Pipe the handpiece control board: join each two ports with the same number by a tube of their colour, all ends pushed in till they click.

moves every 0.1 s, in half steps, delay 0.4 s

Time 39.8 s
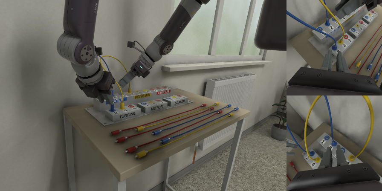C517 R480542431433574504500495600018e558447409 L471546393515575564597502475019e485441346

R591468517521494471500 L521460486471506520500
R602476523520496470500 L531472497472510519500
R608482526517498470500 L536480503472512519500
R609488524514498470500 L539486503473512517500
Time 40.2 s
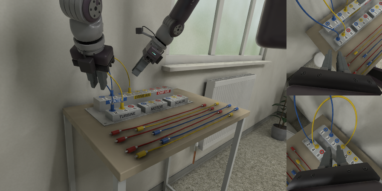C517 R494530432444582512493481598018e563428407 L469531380499586551598512482019e491419340

R609494524512500469500 L537490502476514514500
R611498525511502470500 L537494502477514512500
R609500524511502470500 L537500502477514512500
R609504527508502471500 L537502502477516512500
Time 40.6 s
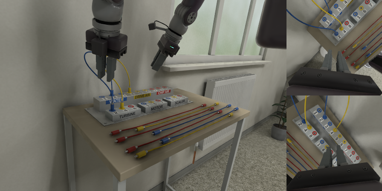C517 R518525438464591523484470594018e572414406 L476525380488595530593521470019e505407347

R609506527507502469500 L536504503477516512500e535502536
R608510526505502468500 L536508503477516512500e536510535
R606514524505502468500 L537512502476516511500e535514539
R606516524505502468500 L536516503474516513500
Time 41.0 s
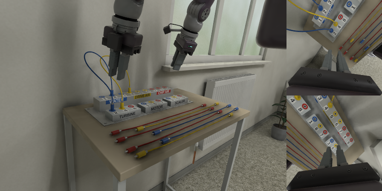C517 R538525443481594530478467592018e576410407 L482525381483597517588523458019e510405352

R605520523502502468500 L536520503473516511500
R602526523501502467500 L534524502471516513500
R596532524502500466500 L532530502471518513500
R590536522501498464500 L530536504470516515500
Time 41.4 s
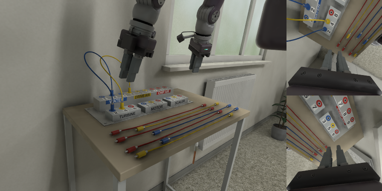C517 R563528449505594533472469591018e581410412 L491528382474596500578522442019e520407362

R580542519499494463500 L526540503470514515500
R567548516498490465500 L522546502470512515500
R550552512499486466500 L517552501472510516500
R534556509501482467500 L513556500475506515500
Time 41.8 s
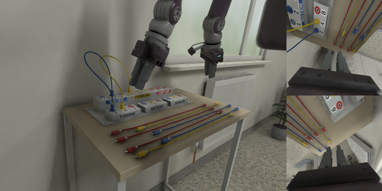C517 R584535455528590533465477591018e582417420 L497534383463591483569514429019e527416374

R519560505500478469500 L507558498477502515500
R506562502500476472500 L503560497479500514500
R500554500502480476500 L501554498484500510500
R498540499502484481500 L501540498491498508500
